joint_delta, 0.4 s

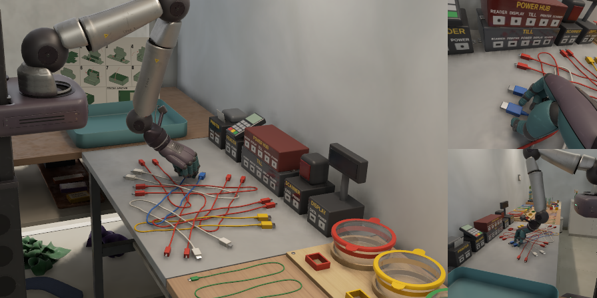R joints 3 71 10 121 20 -57 28, 466 33 15, 26 29 -92, 74 -67 0, 14, tips 15 26 124, 15 67 126, 6 44 74, -10 40 67, -21 39 60. Torso joints 810. Base. Camera -226 -1654 799, 41 84 -36, 91 -42 4

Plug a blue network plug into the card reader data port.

R498508500495502497500486t500506500i500492500m500500500r500500500l500500500 B500500500
